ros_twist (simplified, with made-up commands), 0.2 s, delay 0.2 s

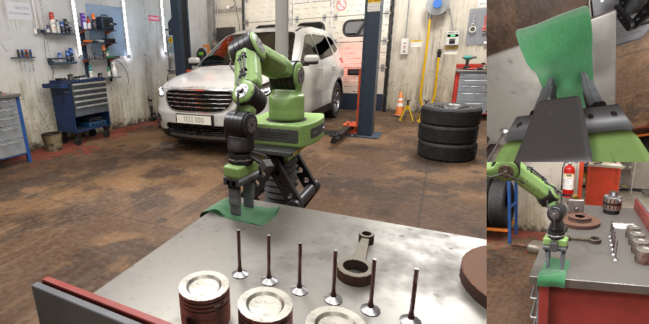R 85 -487 15, 0 -1 -100, 12 99 -1, 50. Camera 519 -1287 410, -45 85 -29, 89 46 -3

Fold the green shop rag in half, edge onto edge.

twist: {linear: {x: 0.116, y: 0.011, z: 0.000}, angular: {x: 0.01, y: -0.04, z: 0.19}}
gripper: {position: 0.050}
